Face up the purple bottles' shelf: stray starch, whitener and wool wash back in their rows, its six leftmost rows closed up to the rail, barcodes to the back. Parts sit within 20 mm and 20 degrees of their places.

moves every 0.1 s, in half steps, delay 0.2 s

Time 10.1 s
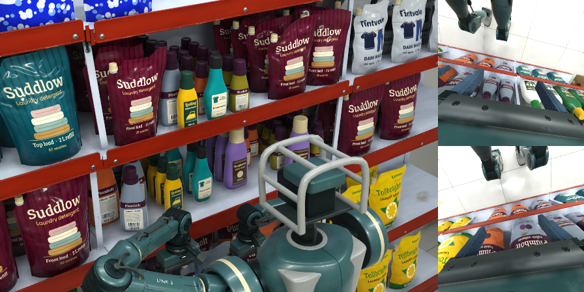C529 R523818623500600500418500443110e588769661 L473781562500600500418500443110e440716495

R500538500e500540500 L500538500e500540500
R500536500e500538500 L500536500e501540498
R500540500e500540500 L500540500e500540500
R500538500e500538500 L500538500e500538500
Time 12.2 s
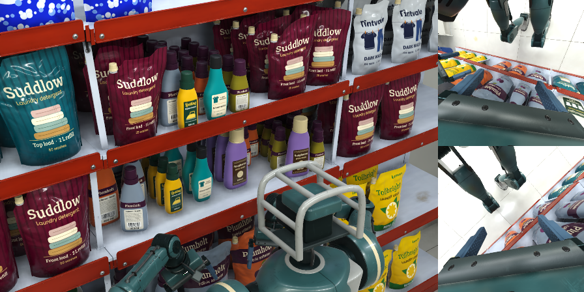C529 R539810621482589457402482505110e622781659 L487787572543585530423552462110e438752485

R466382454430552511500e537490486 L450512470501512514500
R464374466428550510500e533494486 L437524461490506526500
R465366481425546511500e530496487 L426526457481500538500
R466360495425544511500 L419524457479494543500
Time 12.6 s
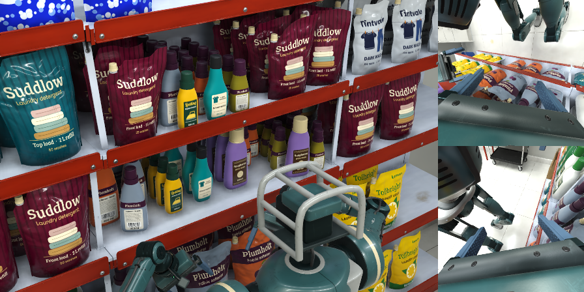C529 R533786610453558433414489550110e630779656 L480787569545583533420554473110e438764481

R469356510423542510500 L409514461479488546500
R475354525422540509500 L405502466482482549500
R484354541421538511500 L405488473488476551500
R493354553420536513500 L409476479494472552500
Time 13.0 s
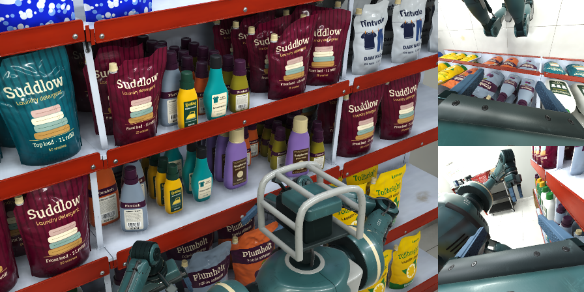C529 R527757610428516432435519573110e636777654 L462791560516596523410524463110e439765480

R503358565418532512500 L414462487501470551500
R514362574419530515500 L422450493510470549500
R526366581421528515500 L432438503518472546500
R539374583422524516500 L441430511524474543500
